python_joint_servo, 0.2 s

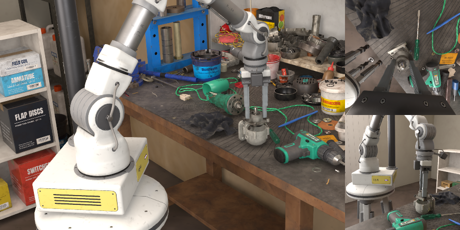R joints -46 31 -2 100 1 49 123, 376 344 94, 0 0 -100, 99 17 0, 38. Torso joints 225. Camera 453 -1153 716, -20 90 -38, 98 18 -7
arm.servo_j([-0.800, 0.538, -0.039, 1.739, 0.022, 0.863, 2.154])
arm.gripper.move(0.038)
torso.move(0.225)

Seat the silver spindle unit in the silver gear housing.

arm.servo_j([-0.800, 0.547, -0.039, 1.743, 0.022, 0.850, 2.153])
arm.gripper.move(0.000)
